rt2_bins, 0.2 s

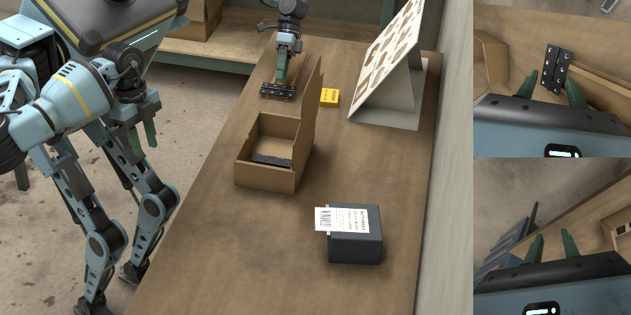R 414 -214 173, 20 0 -98, 0 100 0, 35. L 353 400 46, 23 -57 -79, -31 73 -61, 54. Base. Camera 1385 -1112 1119, -50 63 -60, 78 62 0

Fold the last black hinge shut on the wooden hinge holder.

0 128 128 128 128 128 128 173 134 114 129 127 127 130 130 128 128 128
